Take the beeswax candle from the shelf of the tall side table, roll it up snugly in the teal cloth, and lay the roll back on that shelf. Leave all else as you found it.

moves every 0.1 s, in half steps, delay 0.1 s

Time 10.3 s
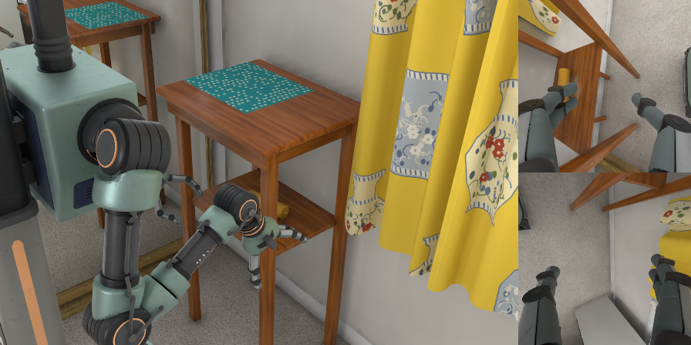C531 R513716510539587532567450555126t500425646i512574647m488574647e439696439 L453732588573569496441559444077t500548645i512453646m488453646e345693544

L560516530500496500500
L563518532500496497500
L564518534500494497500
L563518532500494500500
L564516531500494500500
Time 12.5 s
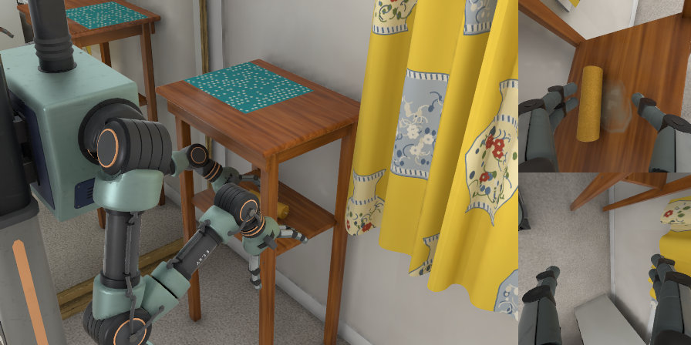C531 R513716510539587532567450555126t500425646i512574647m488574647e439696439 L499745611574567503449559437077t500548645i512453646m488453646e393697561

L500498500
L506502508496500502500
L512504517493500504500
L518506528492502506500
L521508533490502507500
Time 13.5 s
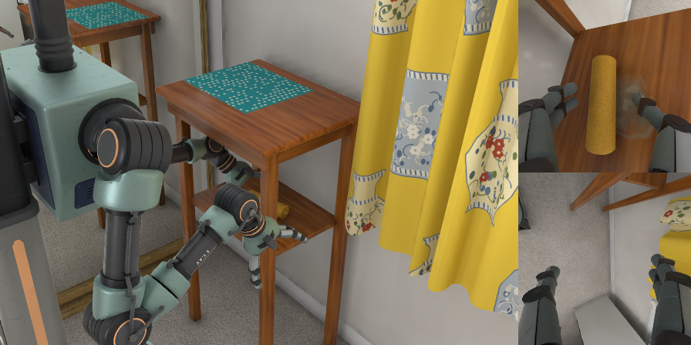C531 R514716510539587532567450555126t500425646i512574647m488574647e439696439 L506749621567574490443543430077t500548645i512453646m488453646e405690577

L506508508490500510500
L502504504494500506500
hold
hold
hold
L500502500499500501500t500491500i500509500m500509500
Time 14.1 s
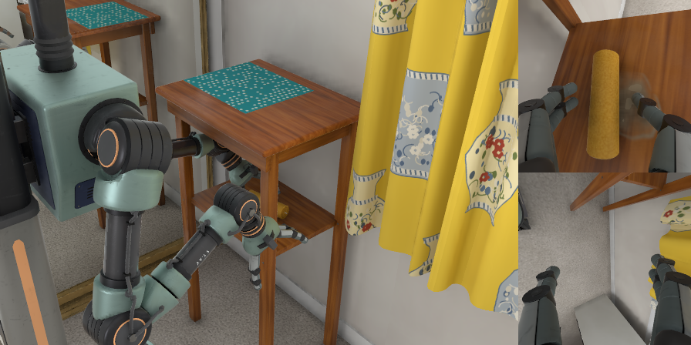C531 R513716510539587532567450555126t500425646i512574647m488574647e439695439 L507751623562577485440534428077t500548645i512453646m488453646e411685583

L500506500497500503500t500487500i500512500m500512500
L500508500496500502500t500488500i500512500m500512500
L500510500496500502500t500488500i500512500m500512500
Lt500489500i500512500m500512500
Lt500489500i500512500m500512500
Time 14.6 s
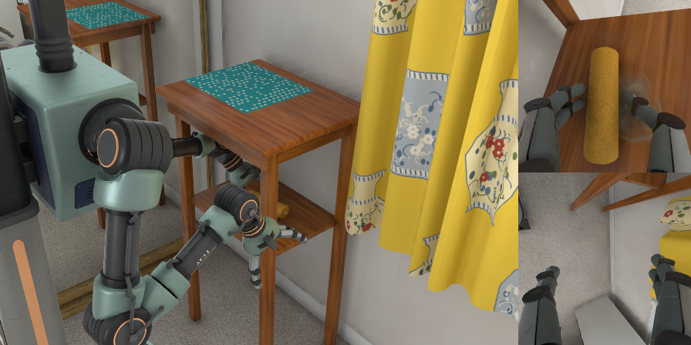C531 R513716510539587532567450555126t500425646i512574647m488574647e439695439 L507753623561578483440532427051t500535645i512466647m488466647e413683585

L499500499t500488500i500508500m500508500
Lt500497499i500502499m500502499
Lt500491497i500506498m500506498
L499500499t500485494i500512496m500512496
Li500513497
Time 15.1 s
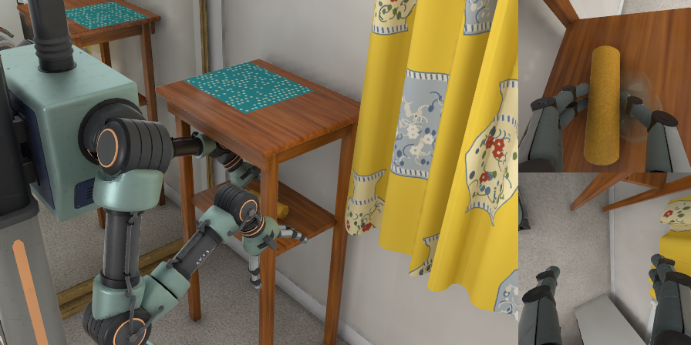C531 R513716510539587532567450555126t500425646i512574647m488574647e439695439 L507753623561578483440531427040t500528646i512471647m488471647e413682585

Lt500484495i500514496m500514496
L497496497
L493488493507500496500
L488480486512500490500i500514497
L485474481514500488500
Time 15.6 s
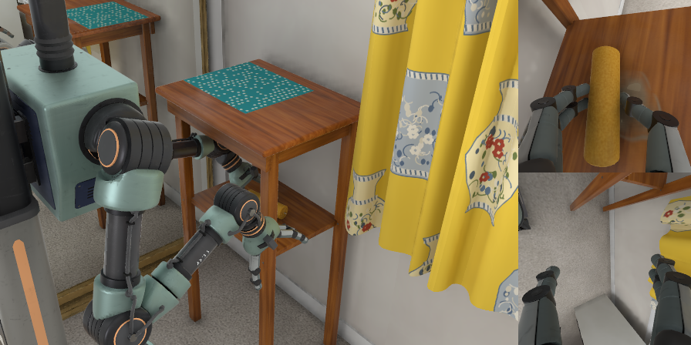C531 R514716510539587532567450555126t500425646i512574647m488574647e439695439 L506753622562577485440535428038t500527645i512472646m488472646e412684584

L484472482514500488500
L491482489510500493500
L496492496
hold
hold
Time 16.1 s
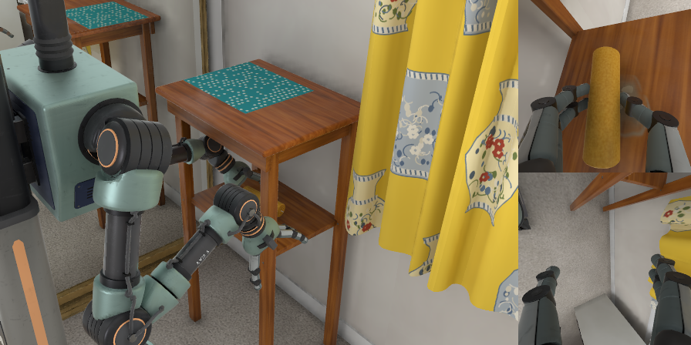C531 R513716510539587532567450555126t500425646i512574647m488574647e439695439 L504748620567574492443544431037t500527645i512472646m488473646e404691576

L478494485501502499500
L454488470504504496500
L430486455506506494500
L418482447506508494500
L414484443506510494500
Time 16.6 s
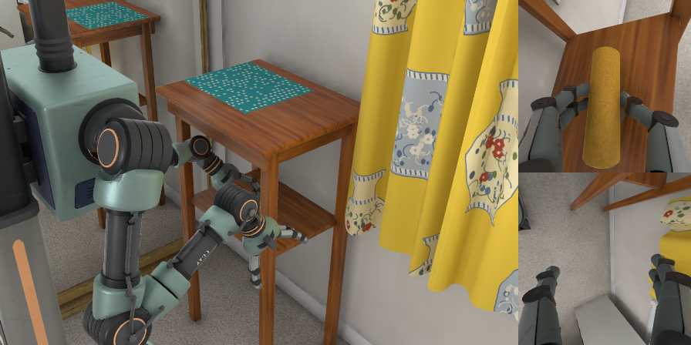C531 R513716510539587532567450555126t500425646i512574647m488574647e439695439 L494746613568572492442547434037t500527645i512472646m488473646e395695569

L412482444506510494500
L411474448504508493500
L410462456501508496500
L414450468500508500500
L417440479499508501500
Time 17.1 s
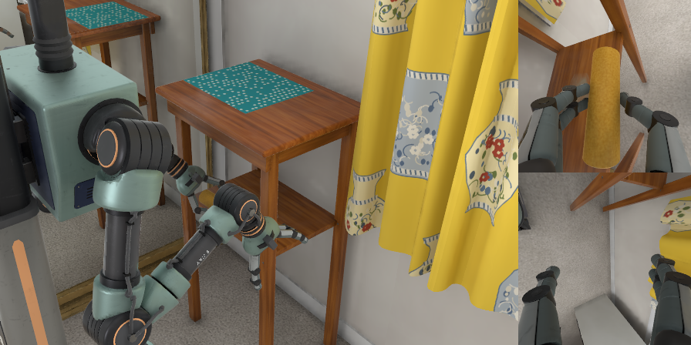C531 R513716510539587532567450555126t500425646i512574647m488574647e439696439 L471739600571570489439552440037t500527645i512472646m488473646e370699557

L419436484497508503500
L418432485496508504500
L420432485496506504500
L422434486496506504500
L432442488496506502500
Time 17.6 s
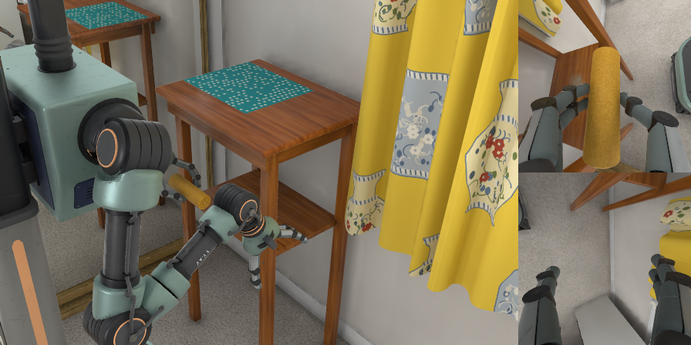C531 R513716510539587532567450555126t500425646i512574647m488574647e439696439 L450723595567572484434549443037t500527645i512472646m488473646e345693566

L449456490497506500500
L470474494
L490490496
hold
hold
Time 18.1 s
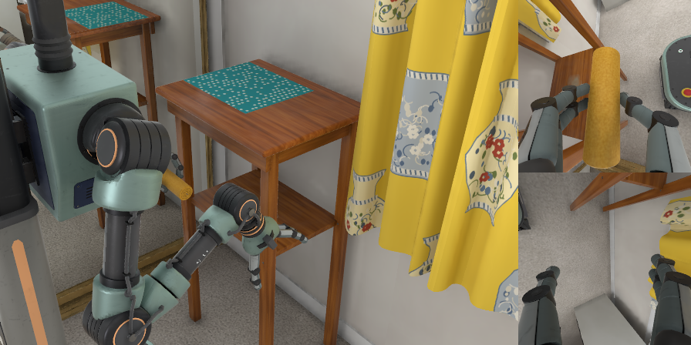C531 R513716510539587532567450555126t500425646i512574647m488574647e439696439 L441716594566572480432548444037t500527645i512472646m488473646e327677582

hold
hold
R500496500 L500494500m500512497
R500490500e500492503 L500488500e502492504
R499480499e500482500 L500480500e501482501
R500470497e499468499 L499470499e501470499
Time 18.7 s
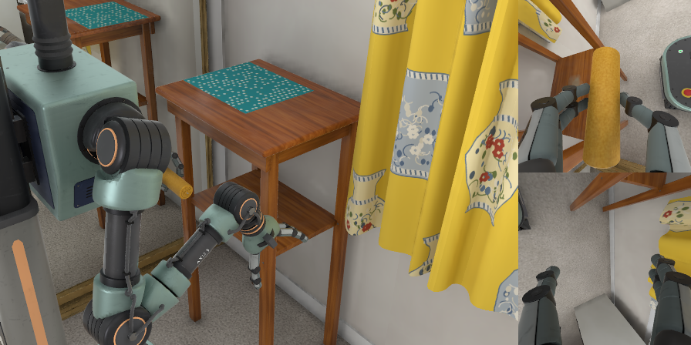C531 R513715510539587532567450555126t500425646i512574647m488574647e439695440 L441714594566572480432548444037t500527645i512472646m488473646e327676583

R500460497e500460500 L499460499e500462500
R501452499e501456501 L499450499e500454506
R499444499e506456503 L499442499e497448511
R499448499e504458501 L499446499e499450510
R499452499e501458501 L499452499500500500500e500456503
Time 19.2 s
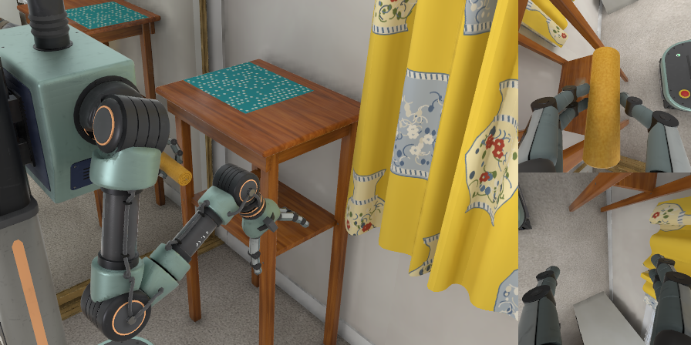C531 R513703510539587532567450555126t500425646i512574647m488574647e439686440 L441703594566572480432548444037t500527645i512472646m488473646e326666584

R500458497e500458500 L499456499e503460500
R500456497e500458500 L499456499e501458501
R499454499e501458501 L500454497e500456503
R500456500e501458501 L500456497e501458501
R500460500e500458500 L499458499e501458499
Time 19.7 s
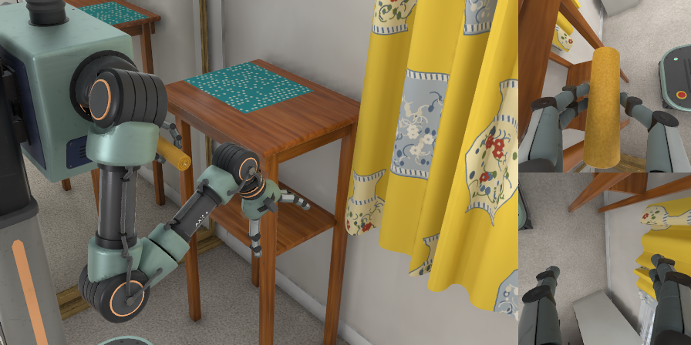C531 R513692510539587532567450555126t500425646i512574647m488574647e440675440 L441691594566572480432547444037t500527645i512472646m488473646e326654584

R500458497e500456500 L500456500e501456501
R500456497e499456499 L499454499e501456501
R499458499e497456500 L499458499e501460499
R499458499e499456501 L499456499e500458500
R499456499e500458500 L499454499e500456503
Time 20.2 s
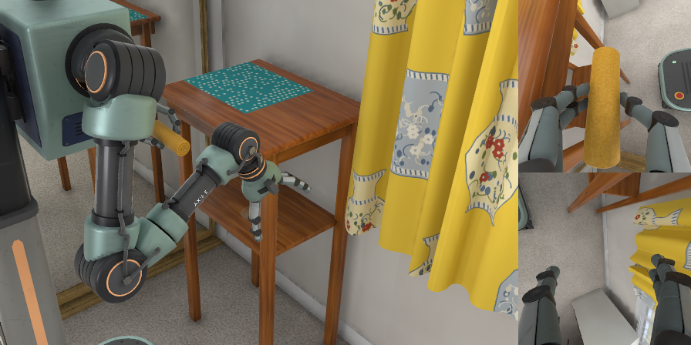C531 R513681510539587532567450555126t500425646i512574647m488574647e440664440 L441681594566572480432547444037t500527645i512472646m488473646e326643584

R500456497e500456500 L500454497e501456501
R500456497e500456500 L500456497e501458499
R500456497e500456500 L499456499e501458499
R499454499e500456500 L499454499e500456503
R499458499e499458501 L499456499e501458501
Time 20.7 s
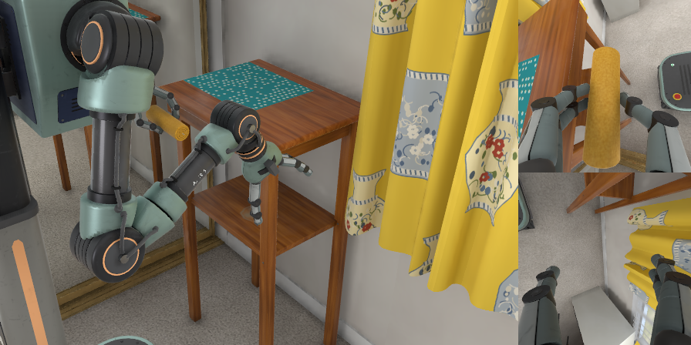C531 R513670510539587532567450555126t500425646i512574647m488574647e440652440 L441669594566572480432547444037t500527645i512472646m488473646e326632584

R499458499e499458501 L500456497e501460499
R500456497e500458500 L499456499e501458501
R500456497e500458500 L500456500e501458501
R501460499e500456500 L499458499e501460499
R500468500e494456500 L500464497e504466490
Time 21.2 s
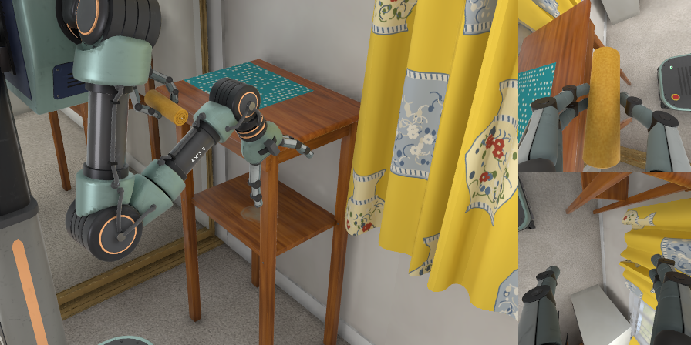C531 R513659510539587532567450555126t500425646i512574647m488574647e440641440 L441658594566572480432547444037t500527645i512472646m488473646e326621584

R499476499e493464499 L500474497e503474489
R499484499e496480499 L499486499e504486493
L499494499
hold
hold
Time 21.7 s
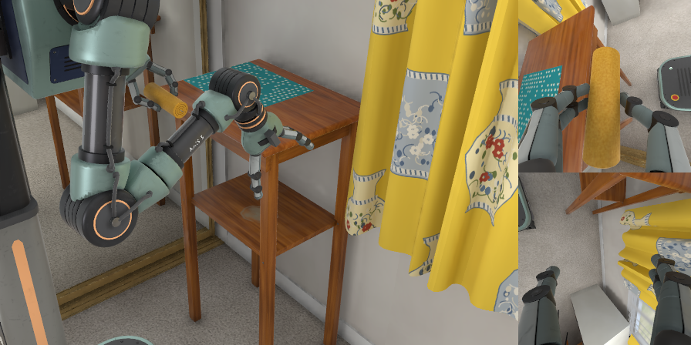C531 R513655510539587532567450555126t500425646i512574647m488574647e439634440 L441654594566572480432547444037t500527645i512472646m488473646e327616582

R500498497 L515490517
L533482537
L554476557499500501500
L564478569
L570486577496500502500
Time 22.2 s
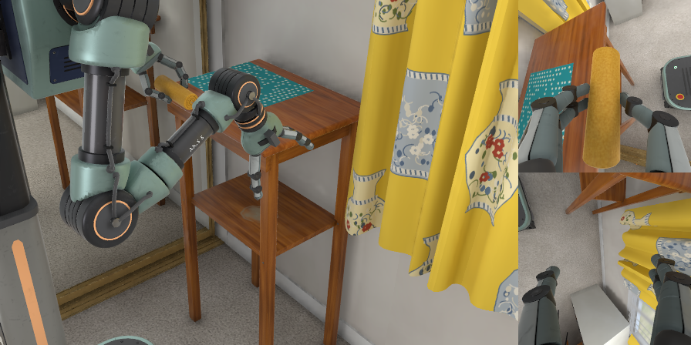C531 R513655510539587532567450555126t500425646i512574647m488574647e439634439 L449651602566572480432547444037t500527645i512472646m488473646e335621584

L571496579494500503500
R499498499 L570502575493500504500
L570504575493500507500
L570506577492500506500
L570506577493500504500
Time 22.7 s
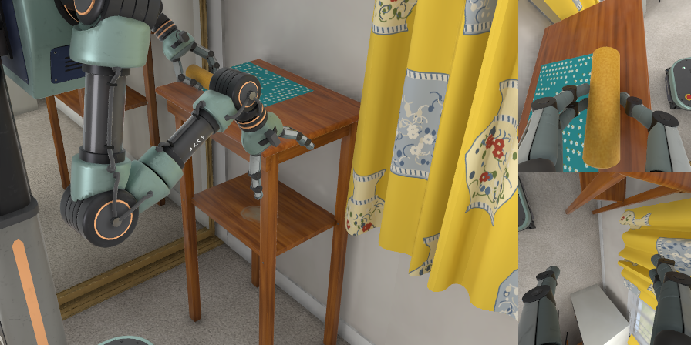C531 R514655510539587532567450555126t500425646i512574647m488574647e439634439 L467652623563573475429540442037t500527645i512472646m488473646e366629591

L570504577493500504500
L570504577494500506500
L565506571494500506500i500514496m500511498
L558510564496500504500
L548516548496500504500
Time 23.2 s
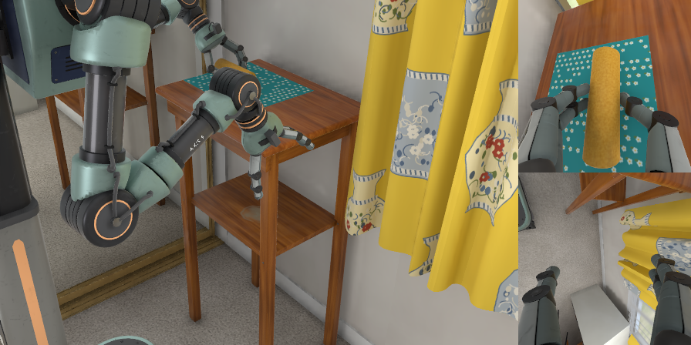C531 R514655510539587532567450555126t500425646i512574647m488574647e439634439 L485654643559574468427533440037t500527645i512472646m488473646e394620602

L536522537497498506500
L526524522499498504500
L512522511500498503500
L503516503
L500510500
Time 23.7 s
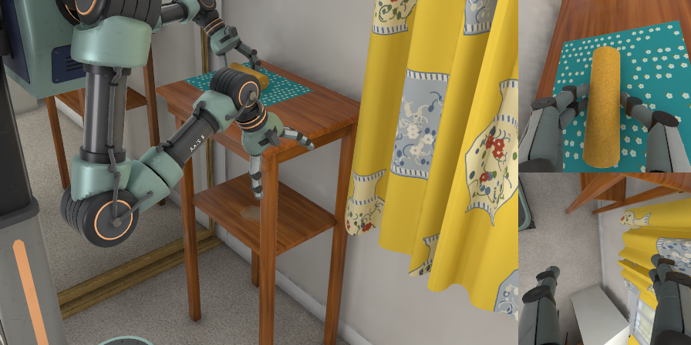C531 R514655510539587532567450555126t500425646i512574647m488574647e439634439 L493660650557575466426529439037t500527645i512472646m488473646e409607608

L499504499
hold
hold
R503496506504508504500t500506500i500494500m500494500 Lt500489497i500509498m500507498
R507494513507518510500t500512500i500488500m500488500 L499496499t500497500i500502500m500502500
R512490520512524514500t500511500i500489500m500489500 Lt500501500i500499500m500499500
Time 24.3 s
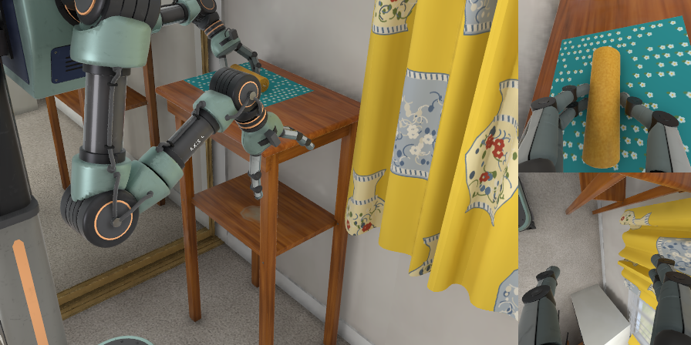C531 R514655510538587532568450553126t500426646i512572647m488572647e439634440 L493661650557575467427529439038t500527645i512472646m488473646e410606608

R516490524515530517500t500509499i500490499m500490499 L499492499t500502500i500498500m500498500
R518490525515532517500t500507500i500489500m500489500 L496478499t500503500i500497500m500497500
R516492526516532518500t500506500i500489500m500489500 L494462500t500505500i500495500m500494500
R515494528516530518500t500506500i500488500m500488500 L492446500t500512500i500489500m500488500
R515496528513530518500t500507500i500489500m500489500 L490438499
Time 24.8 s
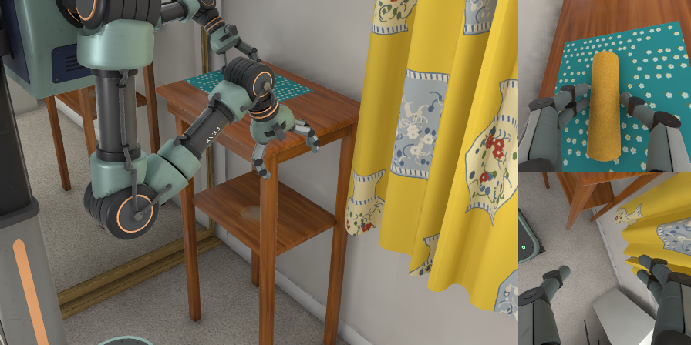C531 R518653517534588533586456528095t500442646i512554647m488554647e446637449 L493657651557575467427529439045t500532645i512469647m488469647e409607608

R513496529513532518500t500507500i500489500m500489500 L491436495497496503500m500493500
R515498531515532519500t500508500i500488500m500488500 L493442487495490509500
R515498531515532519500t500508500i500488500m500488500 L496464466488476519500
R515498531513530518500t500509500i500489500m500489500 L501484443482464527500
R512498531513530518500t500509500i500495500m500495500 L501496432481456532500
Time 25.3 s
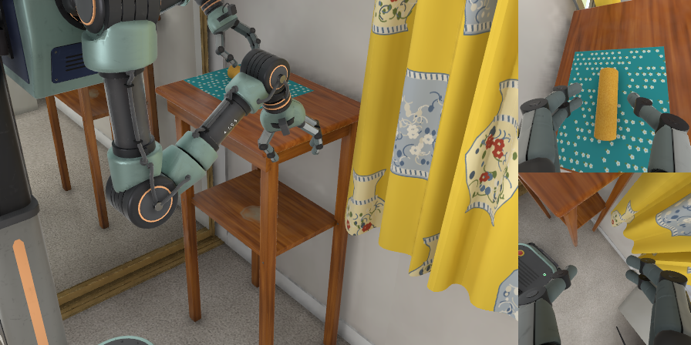C531 R522653525528589535596471497068t500452646i512537647m488537647e452638458 L491644648555577469431522431065t500542645i512460647m488459647e406610607

R514498532513532521500t500509500i500496500m500496500 L497496434482450530500
R512498534513532521500t500512500 L494498439482446527500
R511496535512532520500t500503499i500495499m500495499 L491498442484446523500
R511496535512530520500t500512497i500489497m500489497 L490498446484444520500
R512492536512530522500t500502500i500498500m500498500 L486498451483442517500
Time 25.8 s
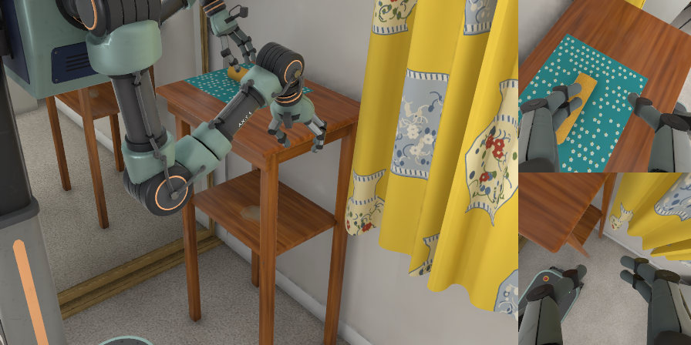C531 R525653534523590537594490468047t500466646i512530647m488530647e457638468 L490644632547586478465495407066t500542645i512459647m488459647e407619595

R509488537510530521500t500510498i500495499m500495499 L483498454485444513500
R509484537510532521500t500499501i500506501m500506501 L482498455486444512500
R508480538509532522500 L479498458485442510500
R507476537509530522500i500505501m500505501 L476498464485440507500
R505474538509530522500 L472498465485440505500
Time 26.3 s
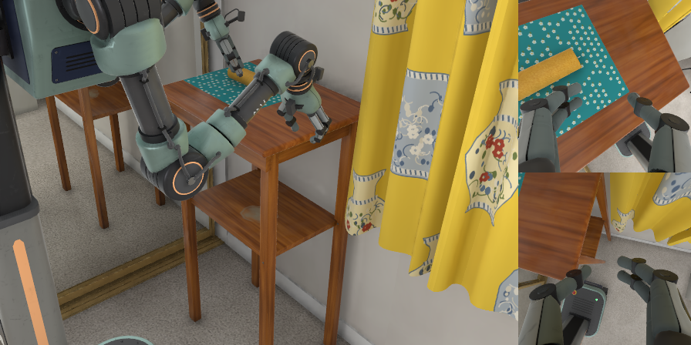C531 R528650544516590540581511443039t500471645i512527646m488527646e464636477 L486644621544589490517481403066t500542645i512459647m488459647e405627582

R505474538509530522500 L471498467485442505500
R505478532506526520500 L475498474487452502500
R503482525505520515500 L481498479490462502500
R502488513503512508500 L488498489494478500500
hold
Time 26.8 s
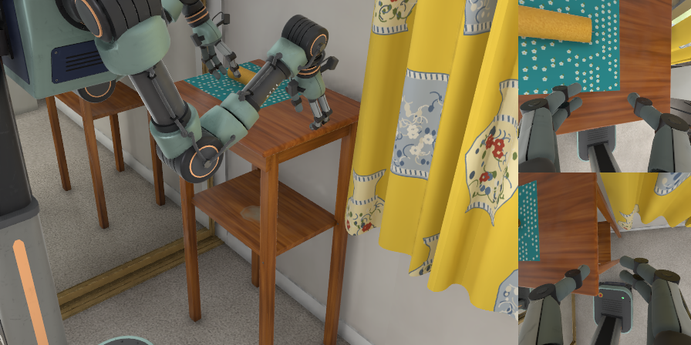C531 R529644553509590542562528427043t500470645i512529647m488529647e470632486 L480644614544590500558471424066t500542645i512459647m488459647e402632570

R499498499
hold
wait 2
R497498497
R496496496
hold
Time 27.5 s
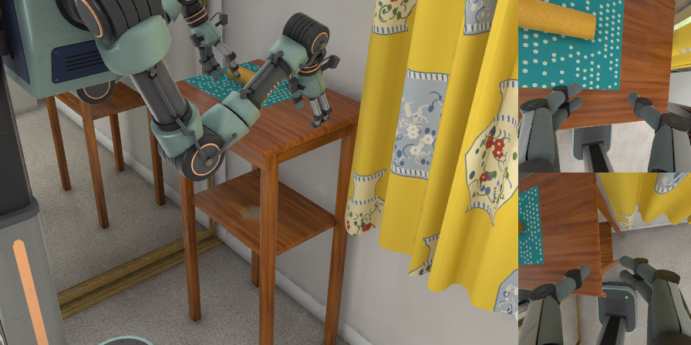C531 R529644554509590543560529426043t500470645i512529647m488529647e470632486 L480644614544590501561470426066t500542645i512459647m488459647e402632569

hold
hold
B501502500
B506509500
B513519500
B521530500
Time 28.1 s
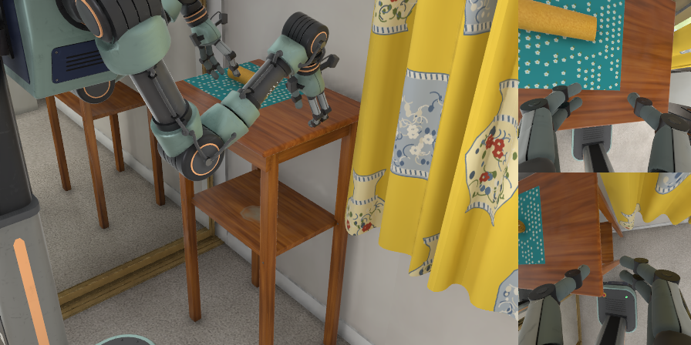C531 R529644555509590543560530426043t500470645i512530647m488529647e470632488 L480643615544590501561471426066t500542645i512459647m488459647e402632571

B528539500
B533546500
B537552500
R499498499 B538555500
B539556500
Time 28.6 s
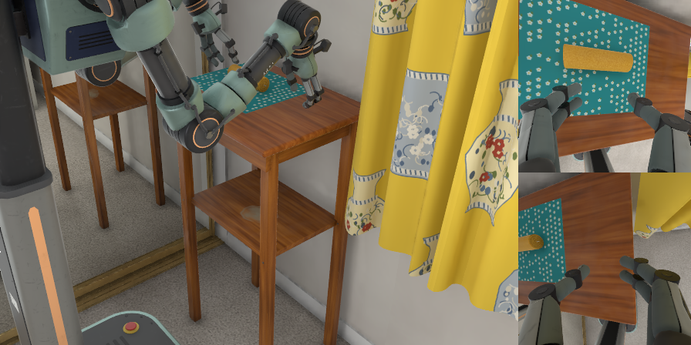C531 R527644580509590543560529426043t500470645i512530647m488529647e468632513 L478644640544590501561470426066t500542645i512459647m488459647e400632596

B538554500
B537551501
B533546501
B528540500
B522532500
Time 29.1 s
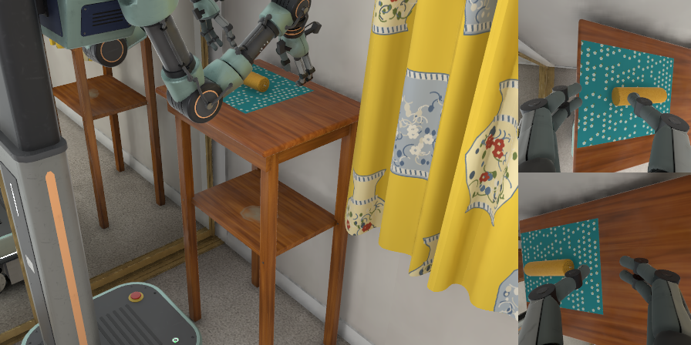C531 R525644616509590543560529426043t500470645i512530647m488529647e466632546 L475644677544590500561470426066t500542645i512459647m488459647e398632629

B515522500
B508511500
hold
hold
hold
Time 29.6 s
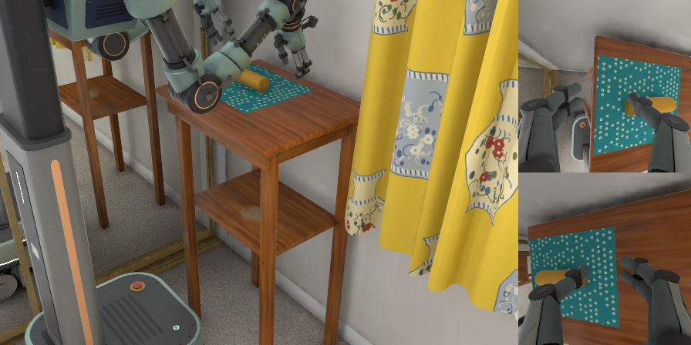C531 R524644625509590543560529426043t500470645i512530647m488529647e465632558 L475644686544590500561470426066t500542645i512459647m488459647e397632641

hold
hold
R510514521492500503500 L517514511497498509500t500495500i500505500m500505500
R524528536483502506500 L540530516496498518500t500492500i500507500m500507500
R534542554475502509500 L563542521498498528500t500495500i500504500m500504500
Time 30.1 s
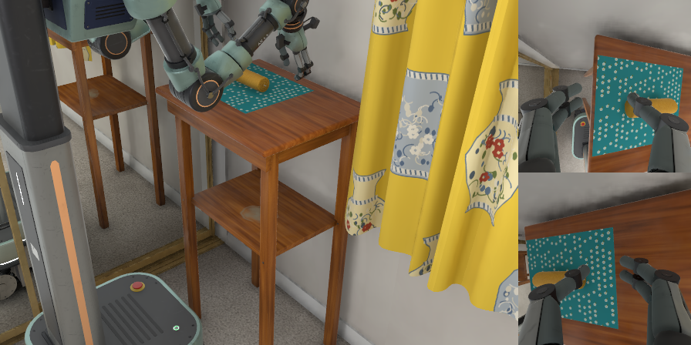C531 R525646627508592539560527425043t500470645i512530647m488529647e466631559 L477646687541591500562472427062t500540645i512461647m488461647e398631641

R534546563468500511500 L570546520498500534500i500503500m500503500
R526540563465496508500 L567540511499504535500t500495500i500505500m500505500
R513530556463494504500 L554530502502506535500
R500522544466492501500 L541522492504510534500t500495500i500505500m500505500
R494516530472490501500 L529516487505510530500t500494499i500505499m500505499
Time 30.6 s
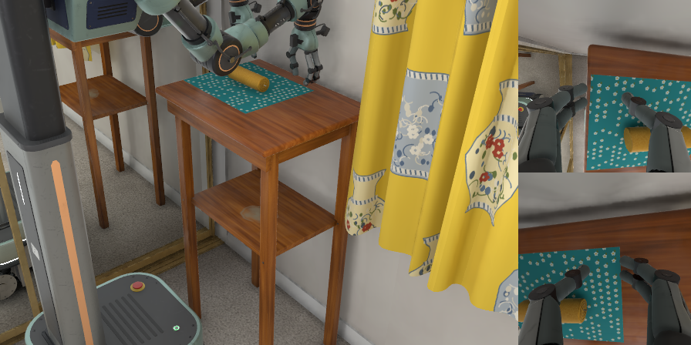C531 R532657642500599511560508421043t500470645i512530647m488530647e475617579 L493657690511599498566491426047t500532646i512468647m488468647e420617647

R495518517482494499500 L515518490505506518500t500499500i500502500m500502500
R496520507 L507520493
R497520500500500500500 L500520497
R496516499 L499516499
hold
